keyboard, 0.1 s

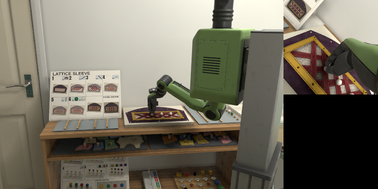R 62 493 1387, -1 100 4, -41 -4 91, 1, tips 15 39 125, 24 54 126, 6 55 126, -10 41 66. Base. Camera 548, 0 27 96, 100 0 0

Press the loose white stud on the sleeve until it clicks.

> x1 thumb 0 2 0
